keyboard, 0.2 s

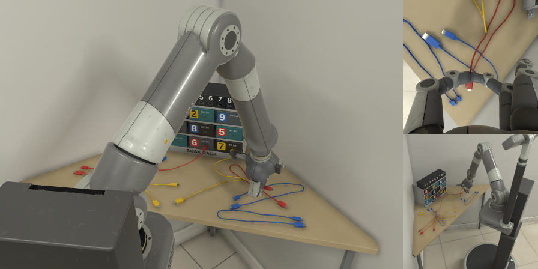R 195 886 932, 13 96 26, 49 -29 82, 0, tips 0 -11 158, 30 106 171, 0 8 160, -30 109 169. Base. Camera 955, 0 59 81, 100 1 0

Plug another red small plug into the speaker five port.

> a18 r7 w13 i2 q17 l2 thumb 0 5 -4 index 0 -1 1 middle 0 -7 -8 ring 0 -3 1
